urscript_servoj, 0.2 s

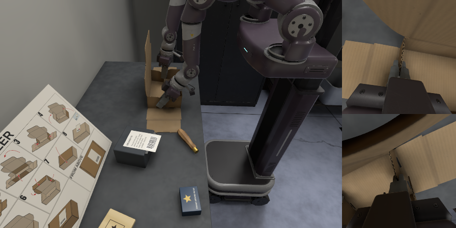R joints -9 60 12 92 -2 8 23, 488 -119 43, 13 2 -99, -20 -98 -4, 3. L joints -16 56 33 94 18 -38 2, 491 108 27, 59 3 -81, 5 -100 0, 6. Torso joints 779. Base. Camera 406 834 604, 3 -75 -66, -100 -4 0
servoj([-0.1625, 1.0476, 0.2178, 1.6093, -0.0301, 0.1333, 0.3959]) # right
rq_move(247) # right
servoj([-0.2830, 0.9727, 0.5780, 1.6359, 0.3104, -0.6691, 0.0294]) # left
rq_move(237) # left
set_torso([0.779])
set_base([0.000, 0.000, 0.0000])

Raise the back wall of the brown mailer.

servoj([-0.1625, 1.0493, 0.2115, 1.6117, -0.0377, 0.1357, 0.4036]) # right
rq_move(255) # right
servoj([-0.2905, 0.9860, 0.5852, 1.6277, 0.3167, -0.6941, 0.0306]) # left
rq_move(254) # left
set_torso([0.778])
set_base([0.000, 0.000, 0.0002])
